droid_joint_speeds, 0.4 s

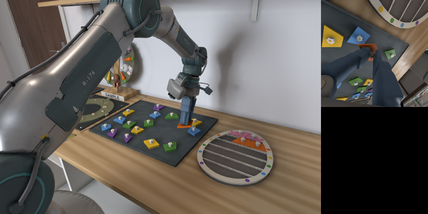R joints -43 54 69 1 76 -95, 470 422 72, -25 -21 -95, -63 -70 32, 13. Torso joints 150. Base. Camera 226 -283 496, 19 88 -43, 97 -24 -7

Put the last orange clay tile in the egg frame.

[0.46, 0.14, -0.30, 0.26, 0.08, 0.38, 0.91, 0.000, 0.000, 0.000, 0.000]
